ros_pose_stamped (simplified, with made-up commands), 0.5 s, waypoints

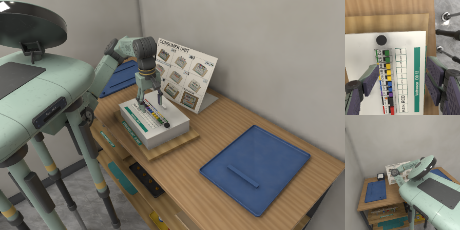R 346 -304 220, 0 0 -100, -79 62 0, 70. Base. Camera -383 -712 829, 71 31 -63, 37 -93 -4
pose: {position: {x: 0.3461, y: -0.3038, z: 0.2200}, orientation: {x: 0.436, y: -0.900, z: 0.001, w: 0.001}}
gripper: {position: 0.0698}
base: {forward: 0.0000, left: 0.0000, turn_left: 0.000}

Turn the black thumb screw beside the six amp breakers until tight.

finished: true
